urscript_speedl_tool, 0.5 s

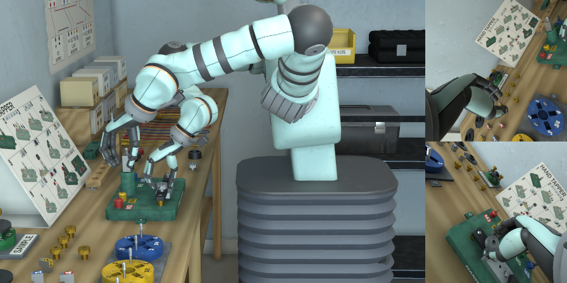R -133 549 1663, 0 100 1, -99 0 -13, 24, tips 14 21 105, 20 58 105, 5 58 106. L -186 400 1361, 0 100 0, 92 0 -39, 19, tips 13 -23 105, 20 -55 105, 5 -55 105. Base. Camera 617, 0 26 97, 100 1 0

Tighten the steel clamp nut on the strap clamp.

speedl(in_tool([-0.001, -0.001, 0.002, 0.01, 0.00, -2.02]), a=5) # right
rq_move(147) # right
set_thumb([-0.001, -0.009, 0.000]) # right
set_index([0.000, 0.006, 0.000]) # right
set_middle([-0.001, 0.011, 0.001]) # right
speedl(in_tool([0.001, -0.001, 0.000, 0.00, 0.00, 0.00]), a=5) # left
rq_move(194) # left
set_thumb([0.000, 0.000, 0.000]) # left
set_index([0.000, 0.000, 0.000]) # left
set_middle([0.000, 0.000, 0.000]) # left
set_base([0.000, 0.000, 0.000])
